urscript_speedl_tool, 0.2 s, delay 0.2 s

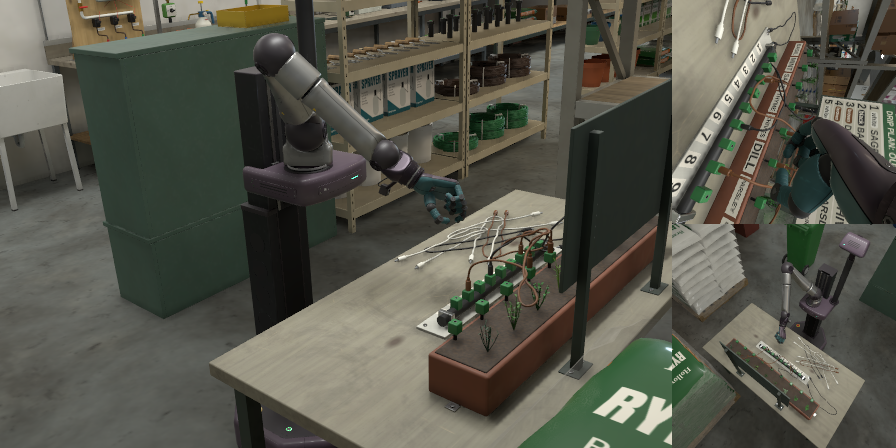R 248 647 1546, 31 65 -69, 89 6 46, 6, tips 17 31 107, 18 62 108, 7 43 74, -10 40 66, -21 39 59. Base. Camera 845, -2 38 93, 100 6 0

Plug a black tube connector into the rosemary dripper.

speedl(in_tool([0.045, 0.069, -0.030, 0.28, 0.61, 0.17]), a=5)
rq_move(238)
set_thumb([0.000, 0.000, 0.000])
set_index([0.000, 0.000, 0.000])
set_middle([0.000, 0.000, 0.000])
set_ring([0.000, 0.000, 0.000])
set_little([0.000, 0.000, 0.000])
set_base([0.000, 0.000, 0.00])
